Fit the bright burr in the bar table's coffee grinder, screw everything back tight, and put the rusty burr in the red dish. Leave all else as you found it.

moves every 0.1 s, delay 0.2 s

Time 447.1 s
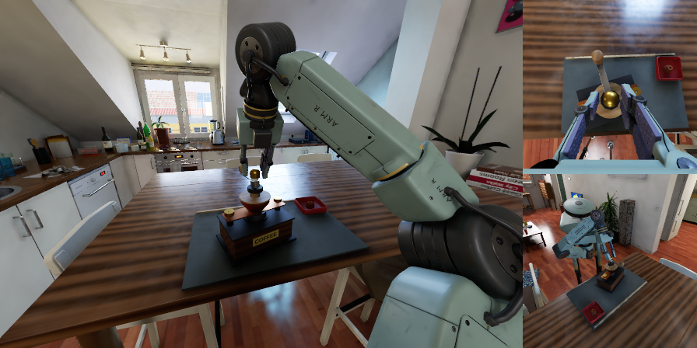C518 R495531356486588546595500530035e561539294 E513519

R501500501500442500500e491503512
R501500501500444500500e482498516
R500500502500456500500e482489509
R499500501500471500500e488481498
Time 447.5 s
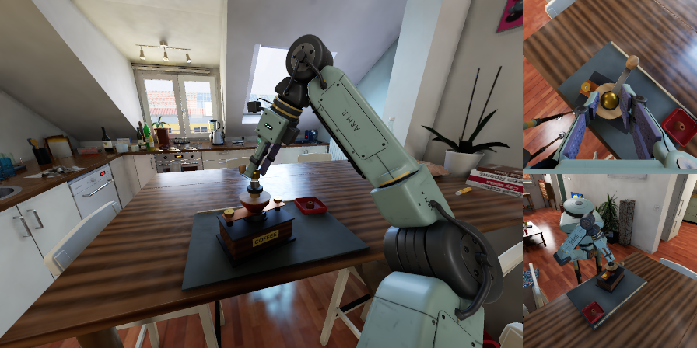C518 R496531356456588519541500591035e561547301 E513519

R500499499501485500500
R501500500501494500500e498494496
R500501501
R500500500
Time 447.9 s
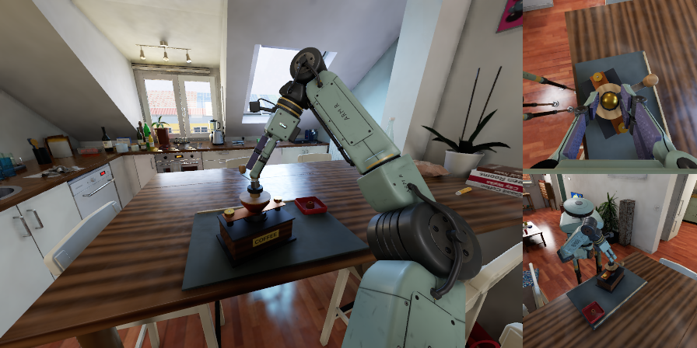C518 R496531356451587497494500600035e555542303 E513519

R500499499500502500484
R500500499500511500500
R500500499500522500500
R500499498500538500500
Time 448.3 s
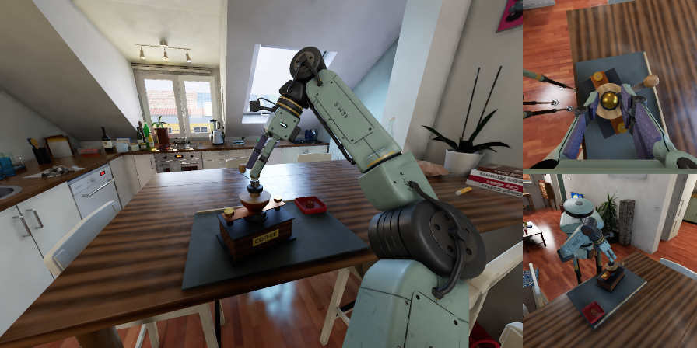C518 R496531357452587497494500600035e555541302 E513519

R500500498500551500500e522489464
R499500498500558499500e514492474
R499500498500558499493e503493488
R498499498500560500504e493486493
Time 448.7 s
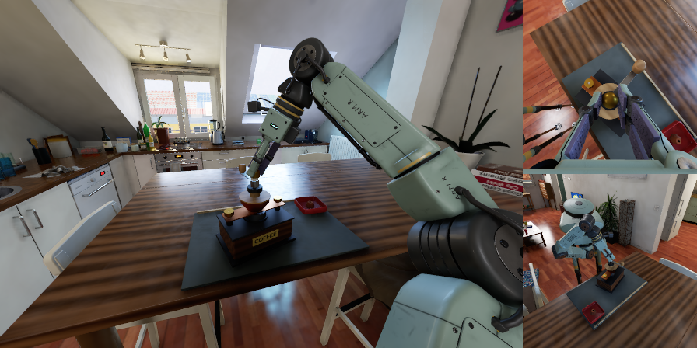C518 R496531356456587521544500590026e563538290 E513519

R498499499500557500500e484484502
R498499499500544500500e482490513
R499499499500529500510e484498518
R499499499500505500500
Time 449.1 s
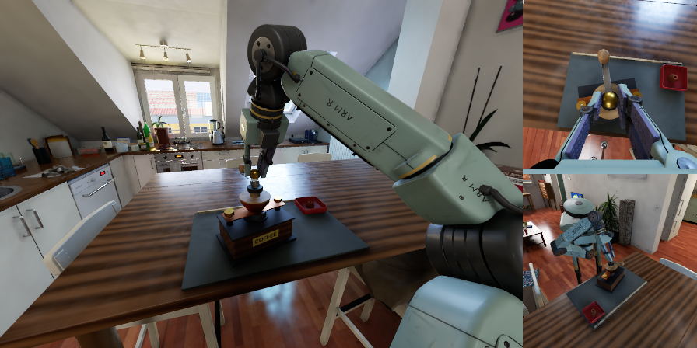C518 R495531356488588547597500526025e561533287 E513519

R500499500500484500500
R502500500500464500500e512530517
R502501501499449500500e512536521
R502501502499442500500e507528517
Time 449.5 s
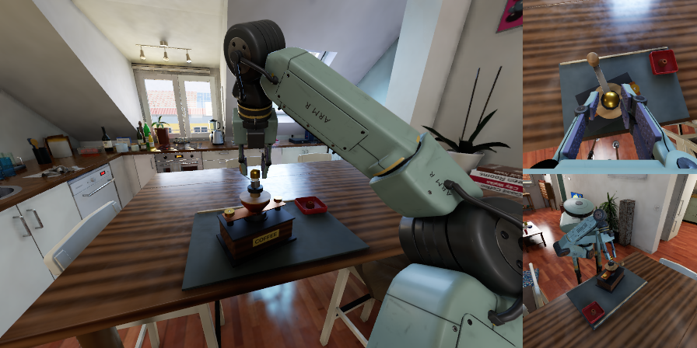C518 R495531356494588548599499513036e559535292 E513519

R501500502499441500500e499515512
R500500501500441500500e491505512
R500500501500444500500e483498515
R500499501500456500500e483490509
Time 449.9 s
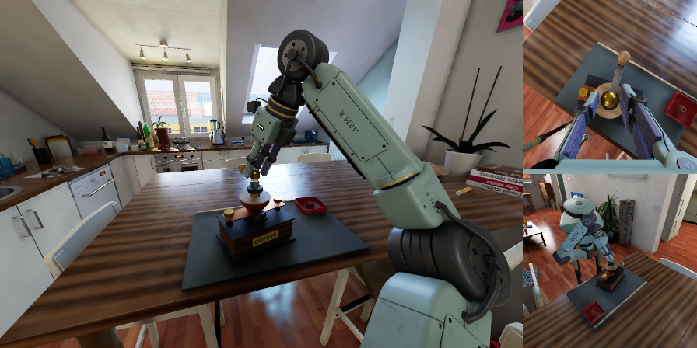C518 R496531356462588528560500580036e562547300 E513519

R499500501500472500484e489482497
R500500500501495500500
R501500499501516500500e514491478
R501500499500537500500
